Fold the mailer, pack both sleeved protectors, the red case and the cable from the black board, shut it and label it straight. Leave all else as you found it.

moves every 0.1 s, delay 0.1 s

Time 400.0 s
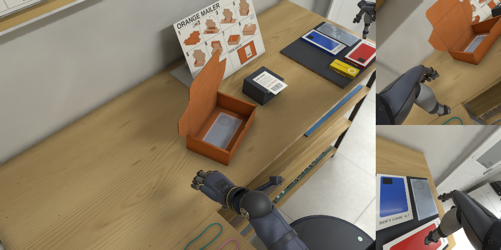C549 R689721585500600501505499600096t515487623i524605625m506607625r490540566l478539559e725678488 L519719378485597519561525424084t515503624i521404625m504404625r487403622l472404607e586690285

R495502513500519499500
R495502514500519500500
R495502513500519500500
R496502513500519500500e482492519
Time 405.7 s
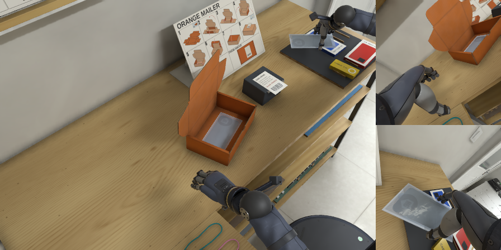C549 R635719560497600506506494600087t514497625i524599626m506599625r490543556l478541551e710679500 L519719378485597519561525424084t515503624i521404625m504404625r487403622l472404607e586690285

R459500465501481501500e490501505
R459500466501481501500
R459500466500480500500
R459500465500481500500
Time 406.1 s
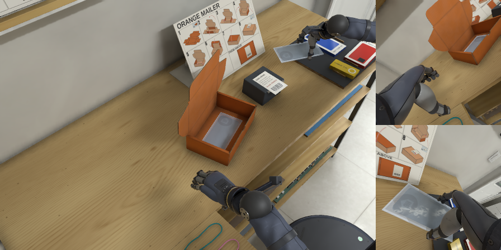C549 R617719544495600506477493597087t514497625i524599626m506599625r490543556l478541551e705679502 L519719378485597519561525424084t515503624i521404625m504404625r487403622l472404607e586690285

R459500465500481500500
R459500465501481500500
R459500465501481501500
R459500465500481501500
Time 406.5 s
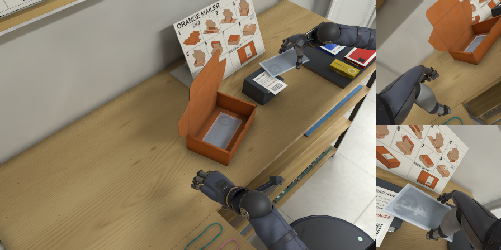C549 R600720529495600506450492586087t514497625i524599626m506599625r490543556l478541551e695684504 L519719378485597519561525424084t515503624i521404625m504404625r487403622l472404607e586690285

R459500466500481500500
R459500466501481500500
R460500465501481500500t501520501
R461500464500483500500
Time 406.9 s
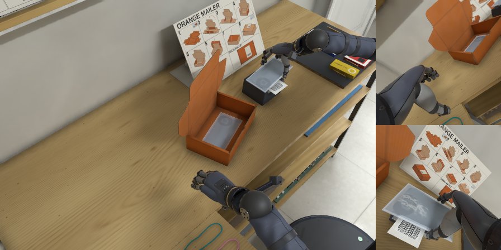C549 R581720513493600505428492568087t514497625i524599626m506599625r490543556l478541551e682690503 L519719378485597519561525424084t515503624i521404625m504404625r487403622l472404607e586690285

R461500462500485501500
R462501461500488501500
R464501459501492501500e462510487
R467501458501496501500
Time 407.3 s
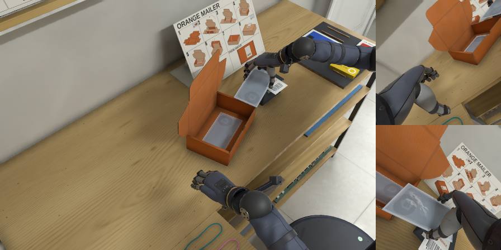C549 R564720497492600504414491550087t515497625i524599626m506599625r490543556l478541551e666696498 L519719378485597519561525424084t515503624i521404625m504404625r487403622l472404607e586690285

R468501456
R469501455
R469502456
R469507461
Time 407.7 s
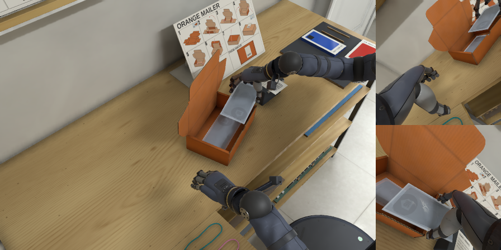C549 R550721477492600505412490547087t515497625i524599626m506599625r490543556l478541551e649700489 L519719378485597519561525424084t515503624i521404625m504404625r487403622l472404607e586690285

R469513468500499500500
R473522477499499499500
R479529487498500498500
R487534495498500497500e493501490
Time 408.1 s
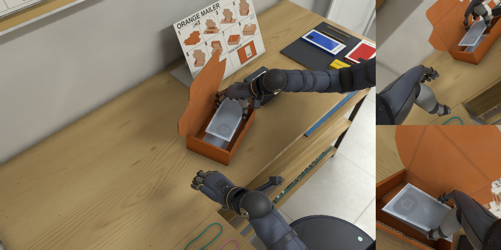C549 R537726463493600504412492546087t515497625i524599626m506599625r490543556l478541551e636702478 L519719377485597519561525425084t515503624i521404625m504404625r487403622l472404607e586690285

R493534501498500497500e497501495
R498525503t499520501
R500515502499500499500
R499510501499500499500
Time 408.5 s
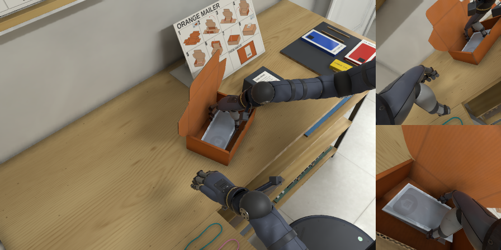C549 R533740462497600502412497547087t515497625i524599626m506599625r490543556l478541551e633703474 L519719378485597519561525424084t515503624i521404625m504404625r487403622l472404607e586690285

R499508500499500499500
R500505500
hold
hold
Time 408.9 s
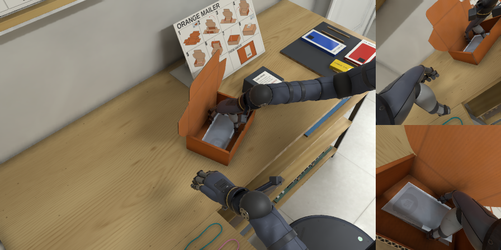C549 R533743462498600500411498546087t514497625i524599626m506599625r490543556l478541551e633703473 L519719378485597519561525424084t515503624i521404625m504404625r487403622l472404607e586690285

Rt500510501i500496501m500493501
Rt500499500i500499500m500499500
Rt500498500i500501500m500501500
Rt500498500i500503500m500503500
Rt500498500i500504499m500504500
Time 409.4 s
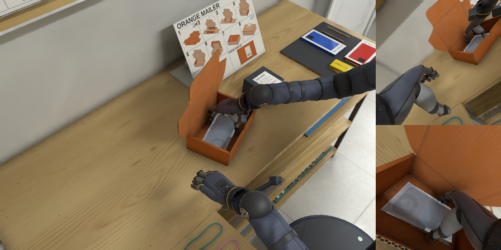C549 R533743462499600500411499547091t514494624i524599626m506600625r490543556l478541551e633703473 L519719378485597519561525424084t515503624i521404625m504404625r487403622l472404607e586690285

Rt500494499i500503499m500506500r500499502l500499501
Rt501494499i500504499r500496503l501498505
Rr500499505l500499504
Rt501499500r500499504l500499503
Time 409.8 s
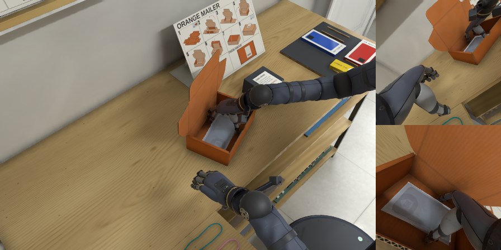C549 R533744462499600500411499547096t514489623i524602626m506606625r490541557l478540552e633703473 L519719378485597519561525424084t515503624i521404625m504404625r487403622l472404607e586690285

Rr500501505l500500502
R500491500501500501500i500501500
R501477500502500502500r500501503l501500502
R503462500r500500502
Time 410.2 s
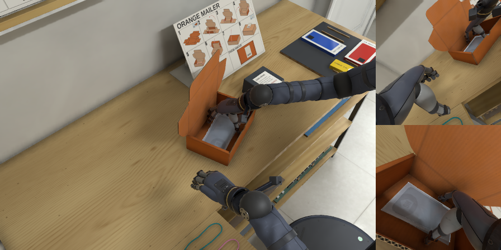C549 R533742462498600501411498546096t515488623i524606624m506607625r490541563l478539556e633703474 L519719378485597519561525424084t515503624i521404625m504404625r487403622l472404607e586690285

R506452501499501499500l500500502
R515456510498501497500r500499501l500500502
R530472522497502494500r500499501e512492523
R538486534496503493500
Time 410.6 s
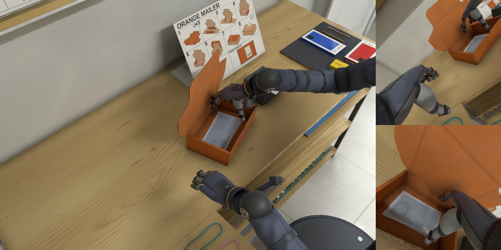C549 R536724464498600501412498547096t515488623i524604625m506607625r490541565l478539558e632700477 L519719377485597520561525425084t515503624i521404625m504404625r487403622l472404607e586690285

R536494542495503492500
R533498546495502492500
R532499546495502492500
R533499544496503493500
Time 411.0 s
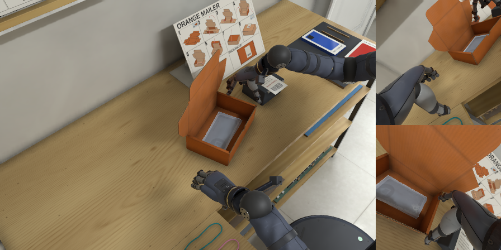C549 R552720481509599494414510550096t515488623i524604625m506607625r490540566l479539559e643698489 L519719378485597519561525424084t515503624i521404625m504404625r487403622l472404607e587690285

R536499542496503493500
R540499539496502494500
R543499535497502495500
R545499531498502495500
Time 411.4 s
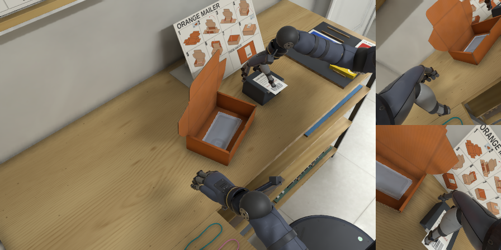C549 R568720499518598488418522552096t515488623i524604625m506607625r490540566l479539559e655694498 L519719378485597520561525424084t515503624i521404625m504404625r487403622l472404607e587690285

R547499528497502496500
R548499526497502497500
R549499526498502497500
R549499526499502497500e548480509
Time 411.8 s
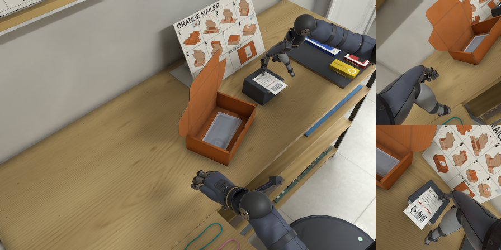C549 R589719512523596483421529554096t515488623i524604625m506607625r490540566l479539559e674690504 L519719378485597520561525424084t515503624i521404625m504404625r487403622l472404607e587690285

R549500526499502498500
R549499526500502499500
R549498525500502500500
R549499525501502501500e544484490
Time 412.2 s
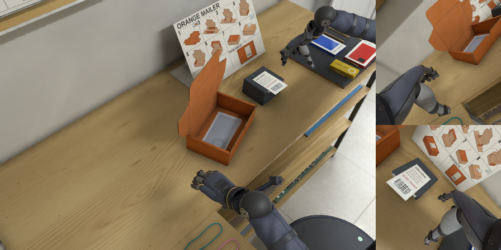C549 R610719523525595481423531556096t515488623i524604625m506607625r490540566l479539559e695681506 L519719378485597520561525424084t515503624i521404625m504404625r487403622l472404607e586690285

R549499525501502501500e539495482
R549499525501502501500
R550499526502502502500
R551500525503503503500
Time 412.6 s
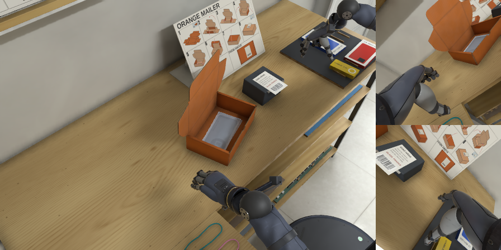C549 R631718534522596482424528559096t515488623i524604625m506607625r490540566l479539559e713677499 L519719378485597520561525425084t515503624i521404625m504404625r487403622l472404607e586690285

R551500525504503503500
R551500525504502503500
R550500525504502504500
R550500525504502504500
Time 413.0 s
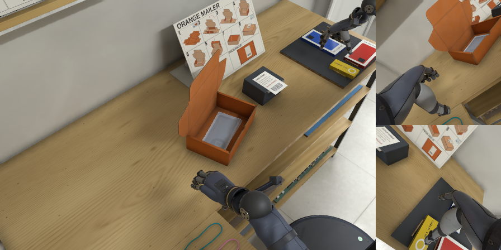C549 R653718546516598486425521563096t515488623i524604625m506607625r490540566l479539559e723682487 L519719378485597520561525424084t515503624i521404625m504404625r487403622l472404607e587690285

R550499525505502504500
R550499525505502505500
R550499524505502506500
R550499524506502505500
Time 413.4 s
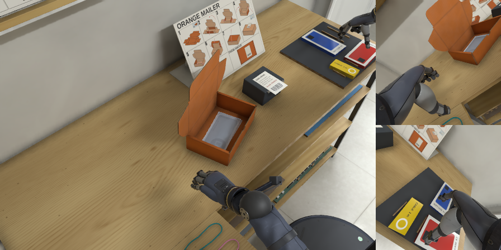C549 R675718558508599492426511566096t515488623i524604625m506607625r490540566l479539559e727684479 L519719378485597520561525424084t515503624i521404625m504404625r487403622l472404607e587690285

R550500524506502505500
R538500519505502504500
R517500509
R503499502
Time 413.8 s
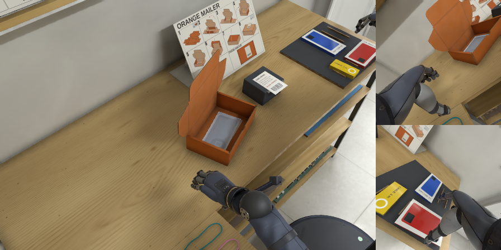C549 R695717568499600500427499568096t515488623i524604625m506607625r490540566l479539559e728684477 L519719378485597520561525424084t515503624i521404625m504404625r487403622l472404607e587690285

hold
hold
R500500500500500500500
R500503500
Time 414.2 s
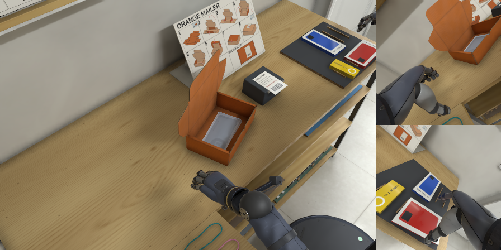C549 R695717568499600501427499569096t515488623i524604625m506607625r490540566l479539559e728684477 L519719378485597519561525424084t515503624i521404625m504404625r487403622l472404607e587690285

R500518500
R500534500
R500541501
R499539501
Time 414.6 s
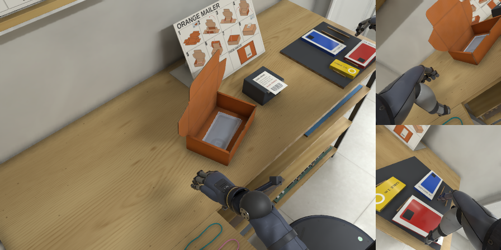C549 R695725568499600501427499569096t515488623i524604625m506607625r490540566l479539559e727687476 L519719378485597519561525424084t515503624i521404625m504404625r487403622l472404607e587690285

R500529500
R500518500
R500513499
R500511500
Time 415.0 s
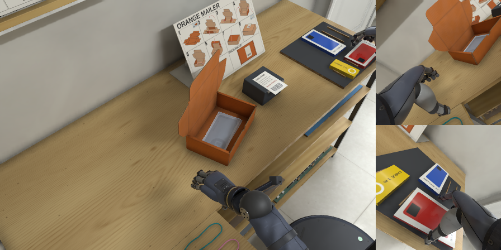C549 R695738569499600501427499569096t515488623i524604625m506607625r490540566l479539559e723691476 L519719378485597519561525424084t515503624i521404625m504404625r487403622l472404607e587690285

R500507500
hold
hold
hold
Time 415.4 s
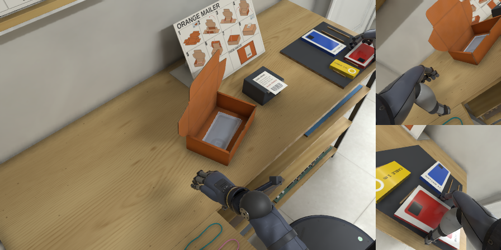C549 R695741569499600501427499569096t515488623i524604625m506607625r490540566l479539559e723692476 L519719378485597519561525424084t515503624i521404625m504404625r487403622l472404607e587690285

hold
Rt500504501i500496500m500495500
R501500499t500505501i500495500
Rt500504501i500497500m500495500
Ri500503499m500495500
Rm500495500
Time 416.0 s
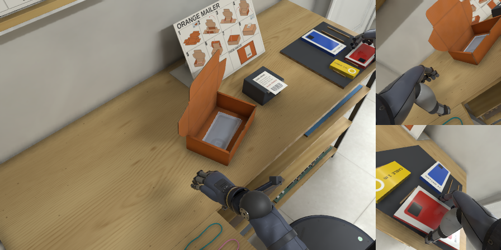C549 R695741568499600501427499569096t515489623i524600626m506602625r490540566l479539559e723692475 L519719378485597519561525424084t515503624i521404625m504404625r487403622l472404607e587690285

Rm500495500
R500499500m500499500
R500493500t500511503i500498501m500496501r500500499
R500485500t500519503i500494501m500492500r500500497l500500498
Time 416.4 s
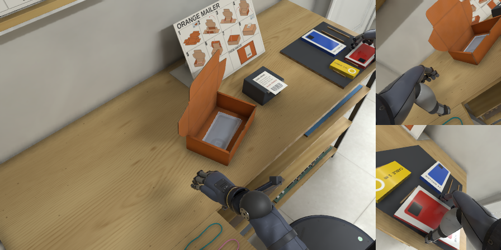C549 R696741568499600501427499569096t515490623i524602626m506598625r490540566l479539559e723692475 L519719378485597519561525424084t515503624i521404625m504404625r487403622l472404607e587690285

R500475500t500525503i500491502m500488500l501500497
R500470500t500522503m500487500r500500497
R500479500i499491502m500486500r500500497l501501498
R500493500r500500497l501500498
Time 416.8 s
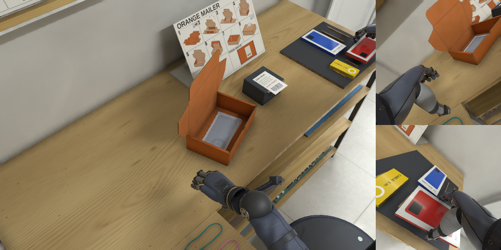C549 R696732568499600501427499569090t516495625i524601626m506599625r490540563l479539557e725689476 L519719378485597519561525424084t515503624i521404625m504404625r487403622l472404607e586690285

Rr500500497l500500498
hold
R500497500t499520502i500491502r500501497l500500498
R500485500e506493501
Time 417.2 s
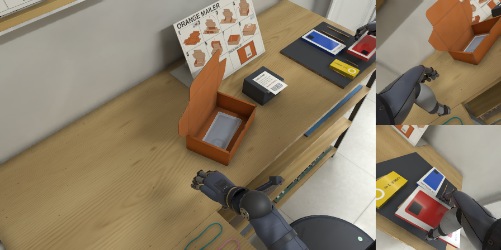C549 R696730568499600501427499569090t515494625i523600626m506599625r490540560l479540554e726688476 L519719378485597519561525424084t515503624i521404625m504404625r487403622l472404607e587690285

R497474498
R482475490500499500500r499501498l500501499
R465483481500498501500
R457491475500498501500
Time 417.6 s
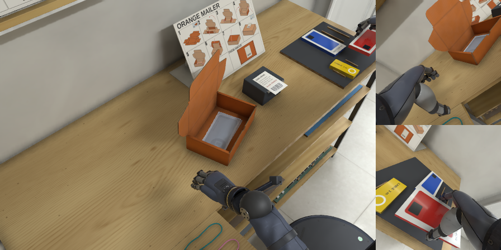C549 R692722567499600501427499568090t515494625i524600626m506599625r490541557l479540552e728686476 L519719378485597519561525424084t515503624i521404625m504404625r487403622l472404607e586690285

R454497474500498501500r500502499l500501499
R453500474501498501500
R454500475
R454500474500498501500
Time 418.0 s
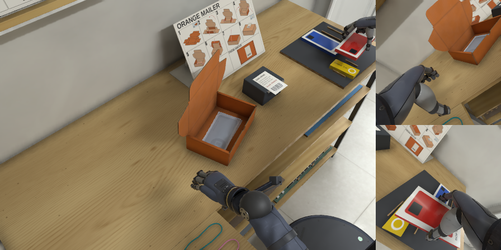C549 R673719556498600502425497566090t515495625i524600626m506599625r490543556l478541551e727690471 L519719378485597519561525424084t515503624i521404625m504404625r487403622l472404607e586690285

R453500474
R454500474500498501500
R454500474500498501500
R454500474500498501500
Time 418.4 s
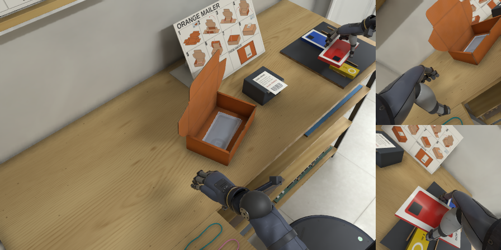C549 R652720544497600502423496564090t515495625i524600626m506599625r490543556l478542551e724694471 L519719378485597519561525424084t515503624i521404625m504404625r487403622l472404607e586690285

R454499475501498501500
R454499475501498501500
R454500474500498501500t501519502
R454500474500498501500
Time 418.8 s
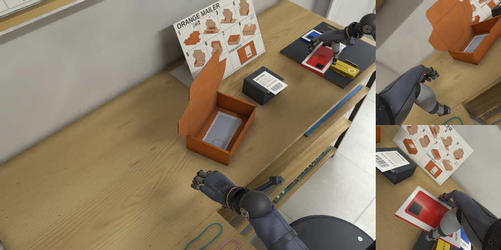C549 R632720533496600503422495562090t515495625i524600626m506599625r490543556l478542551e717697475 L519719378485597519561525424084t515503624i521404625m504404625r487403622l472404607e586690285

R454500475500498501500
R454500475500498501500
R453499474500497501500
R453499474
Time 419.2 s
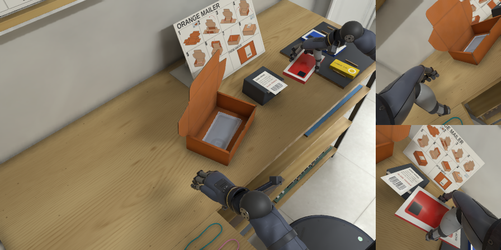C549 R612720521495600503420494560090t515494625i524600626m506598625r490543556l478542551e704702480 L519719378485597519561525424084t515503624i521404625m504404625r487403622l472404607e586690285

R454500474501498501500
R454500474501498501500
R454500474500498501500
R454500474500498501500
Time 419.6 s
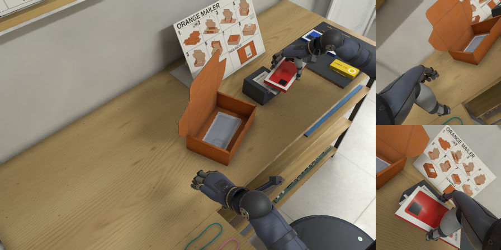C549 R591720510495600504418493557090t515494624i524600626m506598625r490543556l478542551e686707483 L519719378485597519561525424084t515503624i521404625m504404625r487403622l472404607e586690285

R454500474500498501500
R455499472501498501500
R457500470501498501500
R460500467500498501500
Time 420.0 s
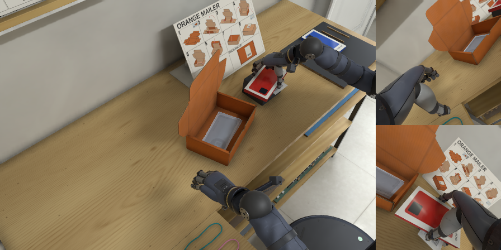C549 R571720498494600504417492555090t515494624i524600626m506598625r490543556l478542551e667710480 L519719378485597519561525424084t515503624i521404625m504404625r487403622l472404607e586690285

R462500463500497501500
R465500460
R468501458500498501500
R469501457501497502500e473495491
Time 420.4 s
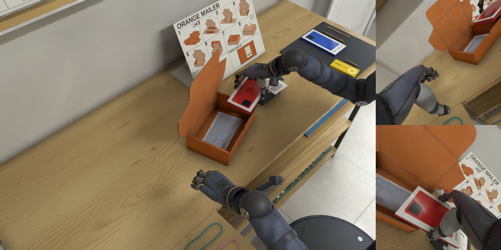C549 R554720482493600505415492552090t515494624i524600626m506598625r490543556l478542551e650711472 L519719378485597519561525424084t515503624i521404625m504404625r487403622l472404607e586690285

R469501458e474487505
R470505462500498500500e472483510
R470511466499497500500e472483508
R473520476499498499500e478489500
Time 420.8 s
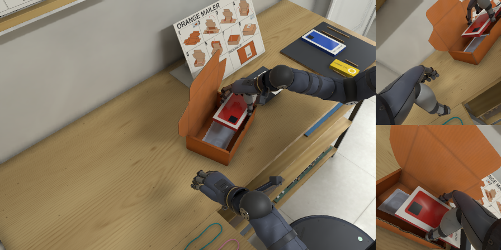C549 R541721463492599506413490549090t515494624i524600626m506598625r490543556l478542551e638706471 L519719378485597519561525425084t515503624i521404625m504404625r487403622l472404607e587690285

R477527485498498498500e484495491
R484532493497499497500e491499490
R492533500497500497500
R497524503498500498500
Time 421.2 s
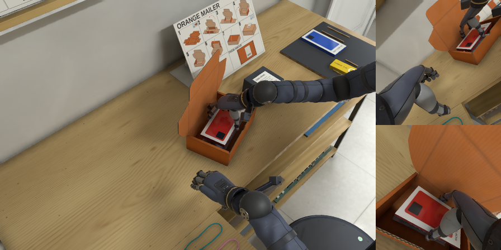C549 R531733456495600503412494547090t515494624i524600626m506598625r490543556l478542551e630703469 L519719377485597519561525425084t515503624i521404625m504404625r487403622l472404607e586690285

R499514502499499498500
R499509500499500499500
R499508500499500499500
R500505500
